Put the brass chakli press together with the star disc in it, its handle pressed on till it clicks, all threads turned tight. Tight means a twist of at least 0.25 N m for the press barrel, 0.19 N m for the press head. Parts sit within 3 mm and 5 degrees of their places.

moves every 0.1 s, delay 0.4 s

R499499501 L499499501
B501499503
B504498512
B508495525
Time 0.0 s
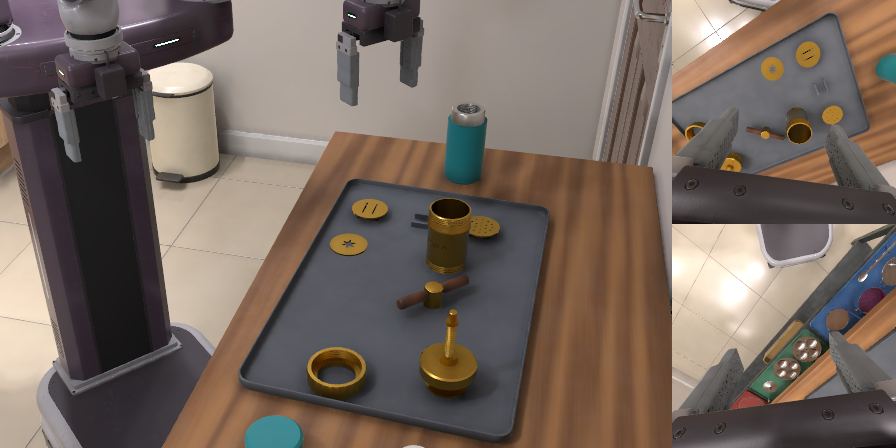C533 R424636504500600500582500558094e395520526 L514625520499600501581500558094e478528564

B513493538
B517490549
B520489558
B523488567
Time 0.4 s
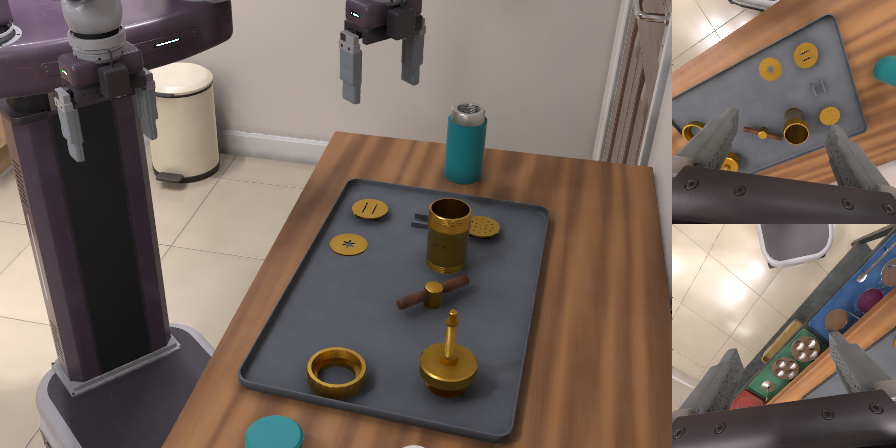C533 R427636503500600500580500560094e398520525 L516624523499600501579500561094e479528565

B525487573
B526486577
B527486580
L499499500 B527486578
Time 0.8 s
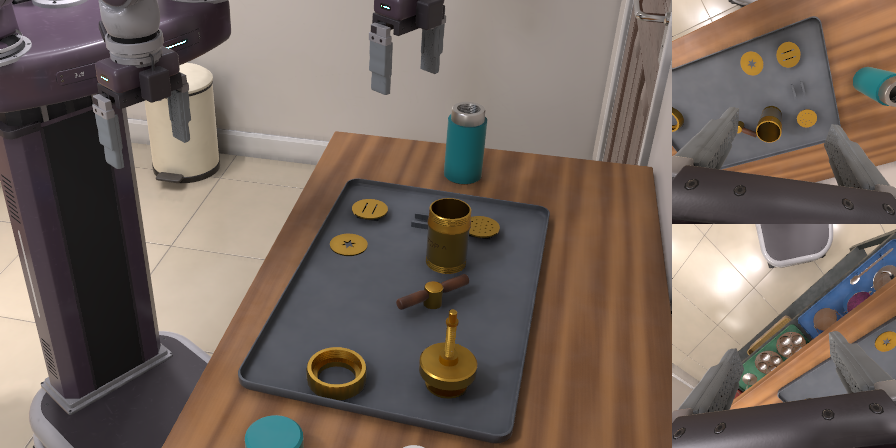C533 R440636500500600500570500571094e406520518 L525625532499600501570500572094e482528568

B526486575
B525487572
B522488564
R499499501 B519489556
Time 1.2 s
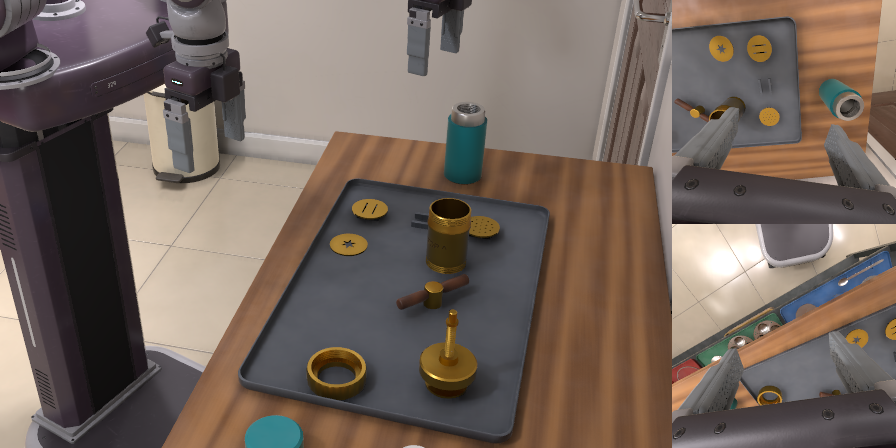C533 R463636499500600500550500586094e428520508 L538625552499600500549500587094e487528577

B514492544
B511494533
B507496521
hold
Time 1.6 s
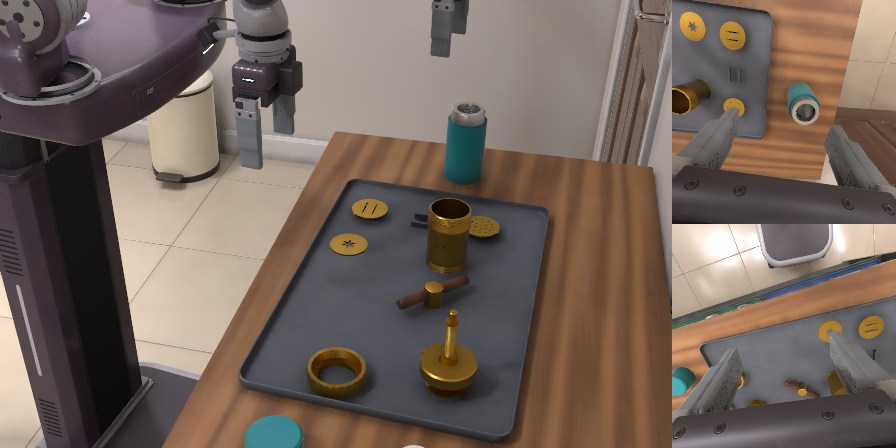C533 R479636502500600500534500594094e441520505 L544625568499600500534500594094e489528582

hold
hold
hold
hold
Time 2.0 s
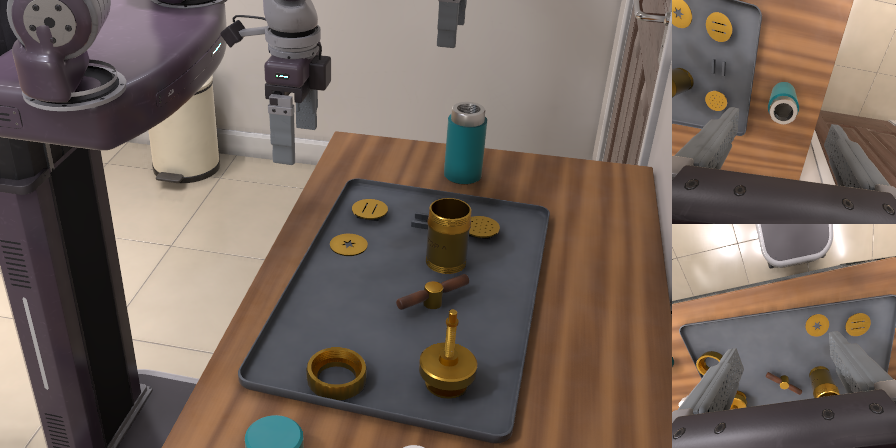C533 R487636505500600500526500596094e450520505 L545625576499600500525500597094e489528586

R501501500500500500497
R504511504
R508522508500500500494
R514534511
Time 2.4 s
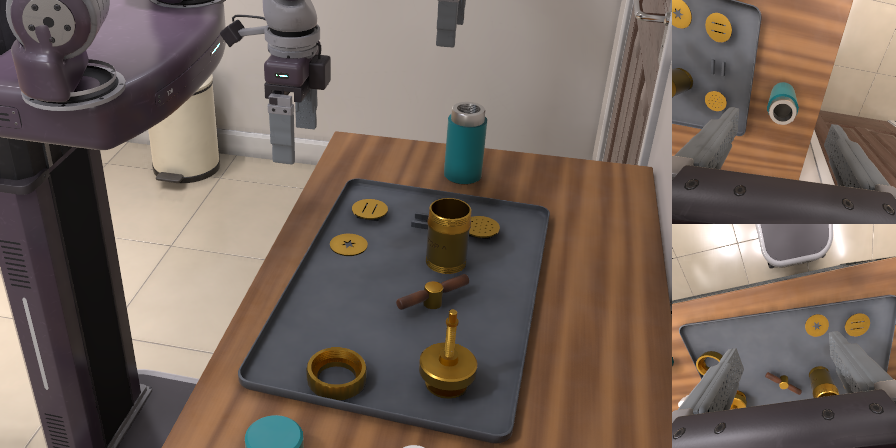C533 R486636505500600500526500596094e450520505 L545625576499600500525500597094e490528586

R518542514500501499495
R520546515
R520545515500501499495
R520545515
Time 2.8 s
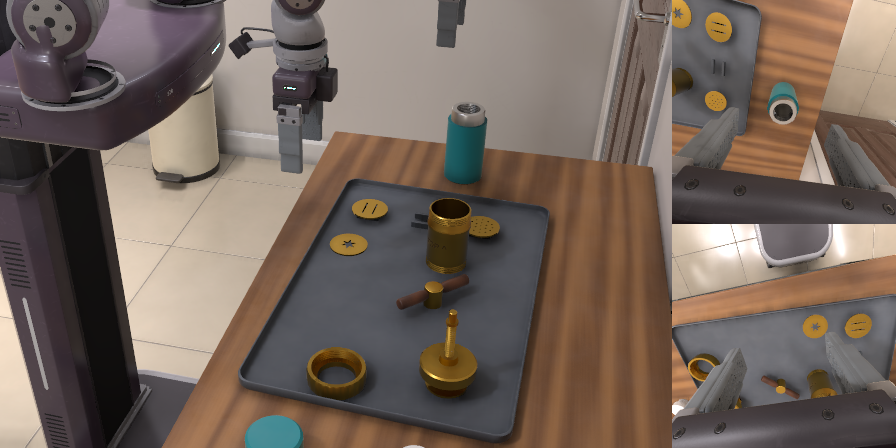C533 R490645508499600500526500596086e459526507 L545624576499600500525500597094e490528586

R519545515
R516538513
R512529510
R507516506501501499500
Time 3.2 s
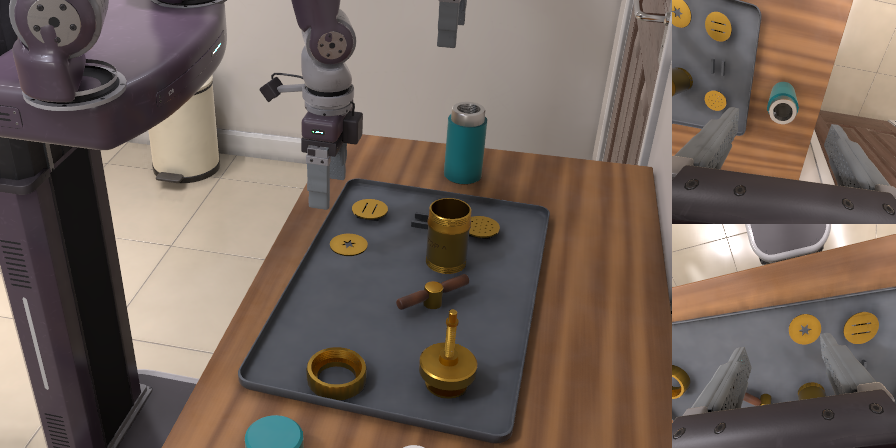C533 R499665514499600499528501596076e474543512 L545625576499600500525500597094e490528586

R502505502501501499497
hold
hold
hold
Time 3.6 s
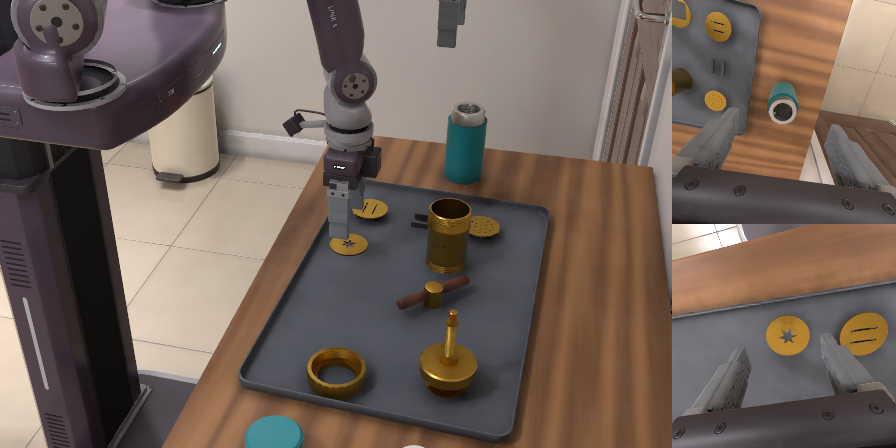C533 R505677518499600500528501596076e482555515 L545625576499600500525500597094e489528586

hold
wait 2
R498499500
hold
hold
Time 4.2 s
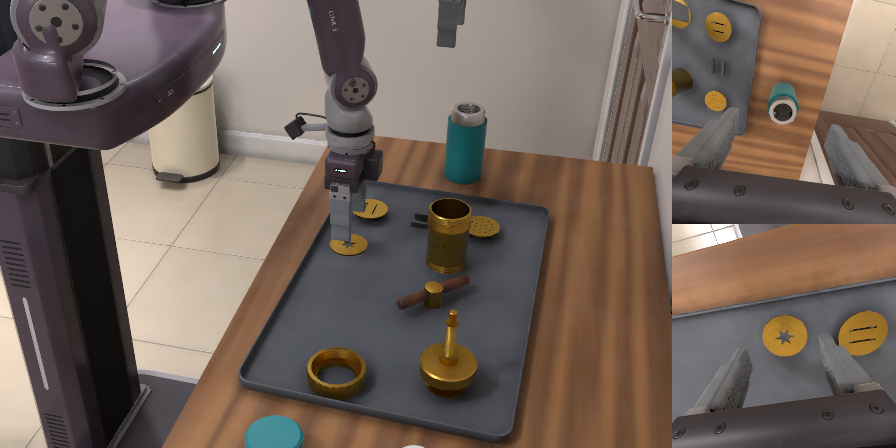C533 R505677518500600500529500596073e482555515 L545625576499600500525500597094e490528586

hold
R499507500
R499516500
R499521500
R499519500
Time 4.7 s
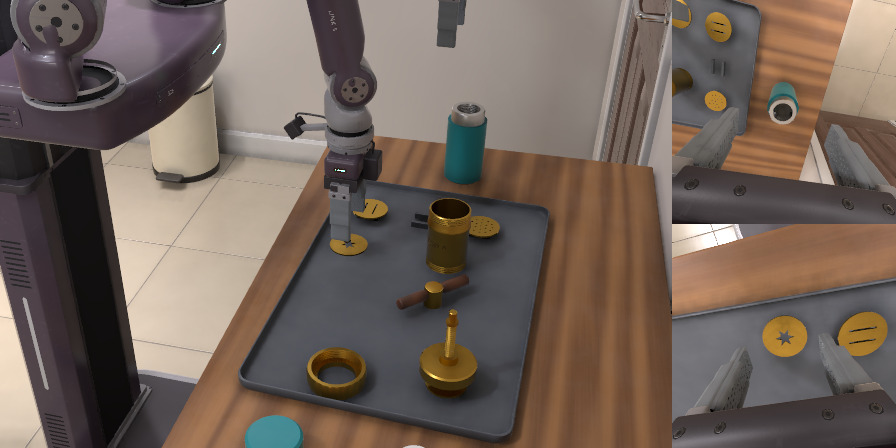C533 R505677518500600500529500596073e481555515 L545625576499600500525500597094e490528586

R499513499
R499507499
R499502500
R499500500
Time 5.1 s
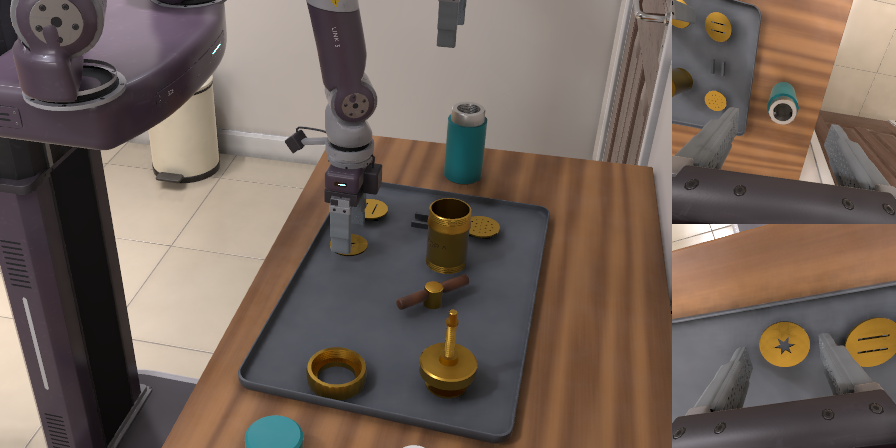C533 R505685519500600500529500596073e484561516 L545625576499600500525500597094e490528586

hold
R500499500500499500460
R499499500500499500460
R499499500500500500460
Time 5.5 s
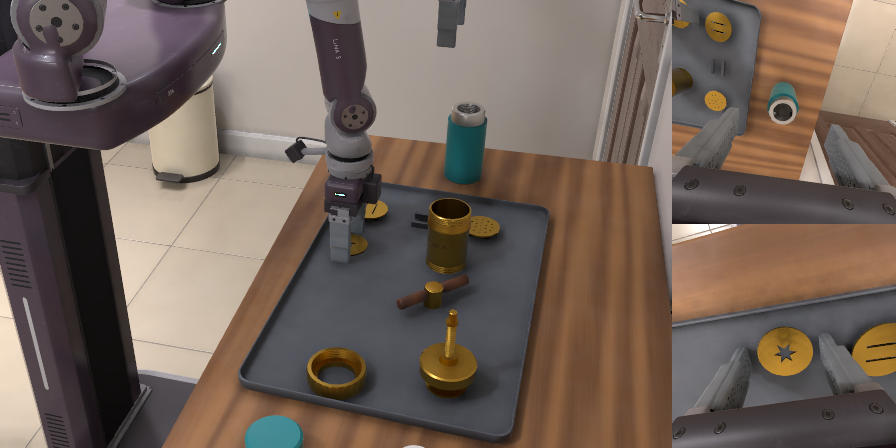C533 R505687519500600500529500596073e485563516 L545625576499600500525500597094e489528586

R499499499500500500490
R499497499500500499490
R499488497500500499490
R499478493
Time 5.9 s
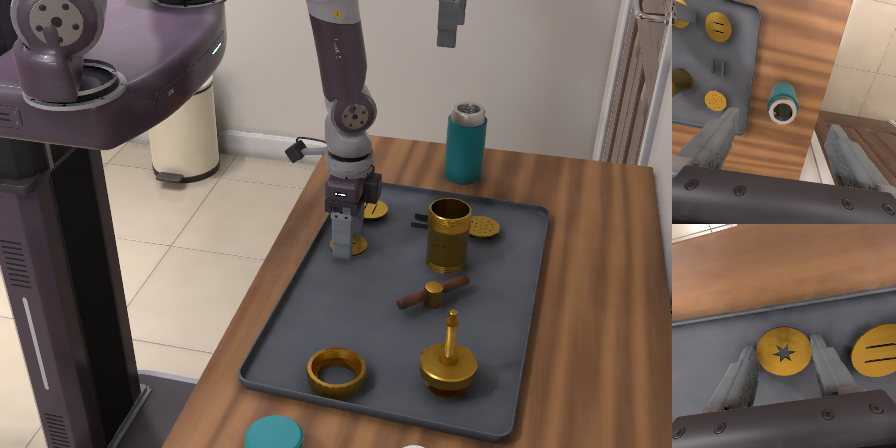C533 R505687519500600500528500596057e485563516 L545625576499600500525500597094e490528586

R498476477
R497480460500501501500
R496488450
R496494446499501500500
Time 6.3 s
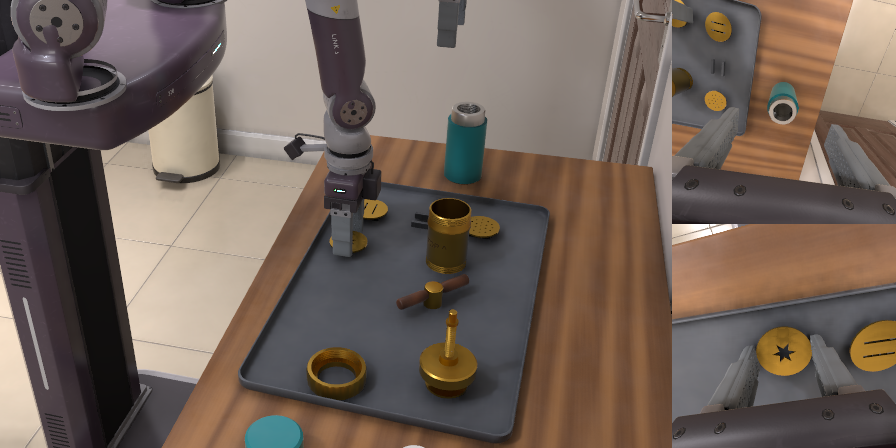C533 R505683517501600500528500596057e483559515 L545625576499600500525500597094e490528586

R496497447499501500500
R496496446
R496495446
R496496446
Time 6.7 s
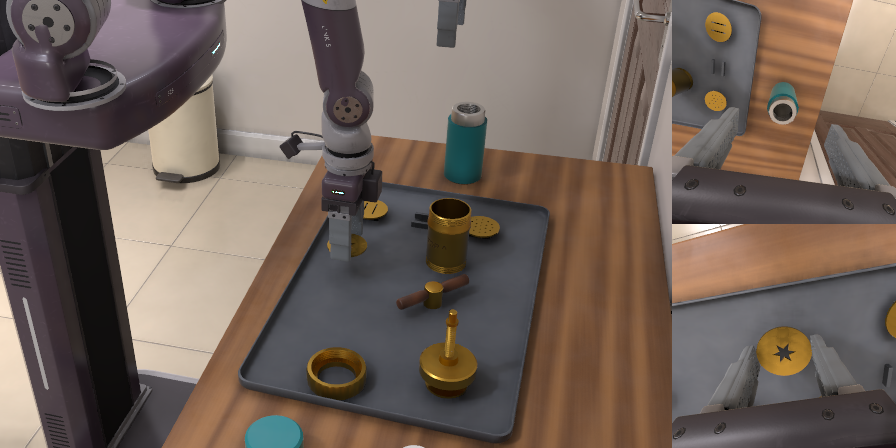C533 R504677498500600501529499596057e482554500 L545625575499600500525500597094e490528586

R496497446499501500500
R496496445
R496496447
R496496448
